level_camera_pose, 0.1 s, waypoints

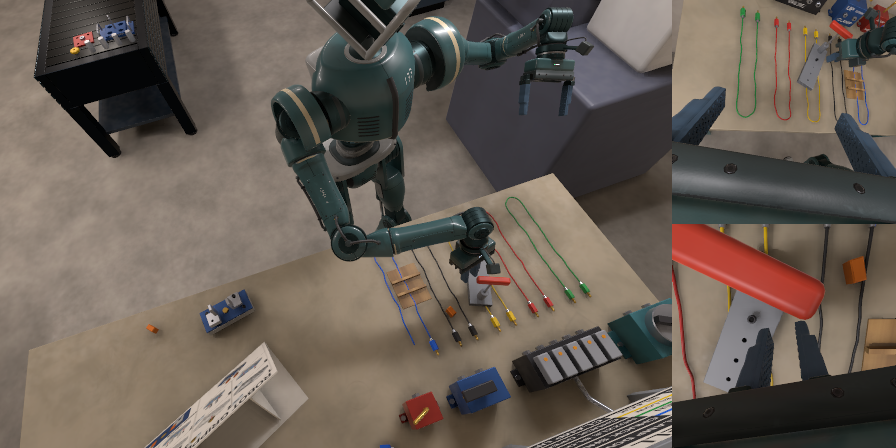R 299 958 372, 11 97 -24, -85 -3 -53, 23. L 487 704 718, -5 68 -73, -96 -23 -14, 110. Base. Camera 1025, -6 87 50, 100 7 0
R575740343511597476415497447023 L622676429495568427404477486110 B500500500

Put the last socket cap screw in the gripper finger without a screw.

R580740343512596475411499454024
